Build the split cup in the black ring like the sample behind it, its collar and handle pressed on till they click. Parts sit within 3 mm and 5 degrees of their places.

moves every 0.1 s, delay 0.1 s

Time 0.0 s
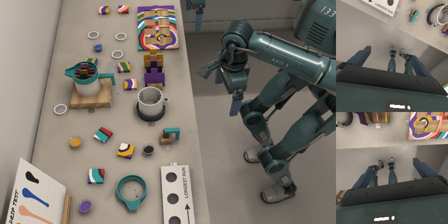C553 R521713526500600501477499597110e555668592 L535692411500600500477500597110e603649382

hold
B502502498
B507506494
B513512488
B520517482
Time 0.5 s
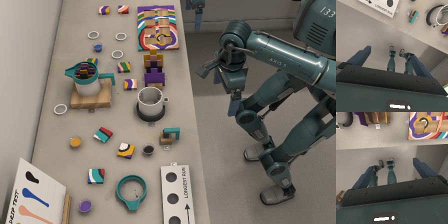C553 R520713525500600500478500598110e555668591 L532692410500600500478500598110e601649381

B526522476
B532527471
B536531467
B538533465
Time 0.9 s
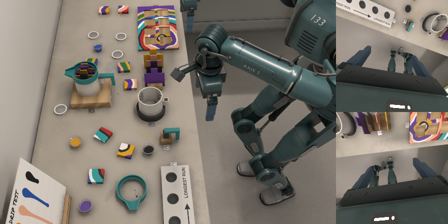C553 R513713522500600500486500599110e553668586 L517692407500600500486500599110e585649374

B540534463
B541534463
B541534463
B538532465
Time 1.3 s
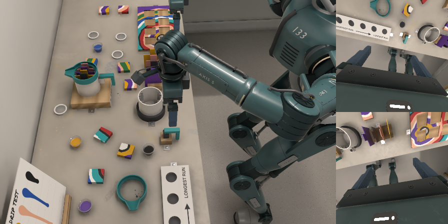C553 R502713518500600500497500600110e549668578 L493692403500600500497500600110e558649363

B536530467
B531527471
B526523476
B520518481
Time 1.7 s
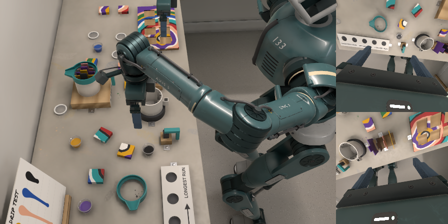C553 R493713516500600501506499600110e545668571 L473692402500600500506500600110e533649356

B515512487
B508506493
hold
hold
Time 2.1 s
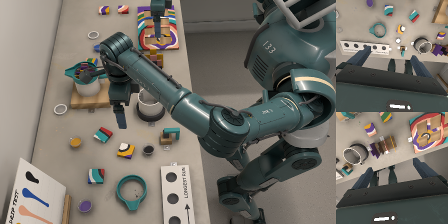C553 R489713516500600501510499600110e543668568 L465692403500600500510500600110e521649354

hold
hold
hold
R498505493500499500460 L500508496499504499500
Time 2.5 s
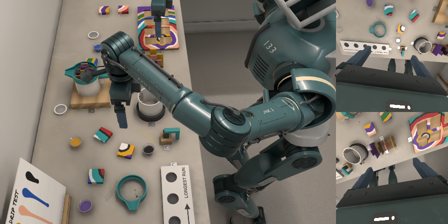C553 R490713516500600501510499600110e543668568 L466692403500600500510500600110e522649354

R496511485500497500460 L501517491498508498500
R495514480500496500460 L500526486498512497500
R495514480500496500460 L499530483498514496500
R495514480500497500460 L500532482497516496500
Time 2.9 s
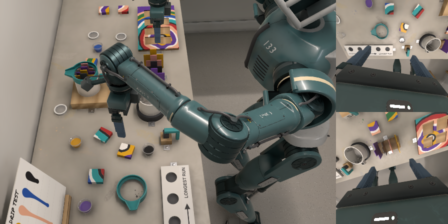C553 R488717510500600500505500600088e539670565 L466700399503600498523502597110e521652352

R495515480500497500460 L500533482496516496500
R495515480500496500460 L500533482497516496500e500512494
R495515480500496500460 L500532482497515496500e500510495
R495516481499497500466 L500532481497515496500e500511495
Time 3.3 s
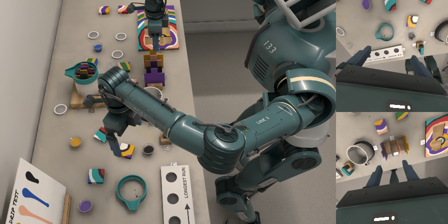C553 R486724501501600501500499600052e534672560 L466714391508599491545504589110e520658350

R495518483499497501500 L500533482497515496500
R497521487 L500532483497515497500
R498524491500498500500 L500529484497515497500
R499526495 L500523487498512497500
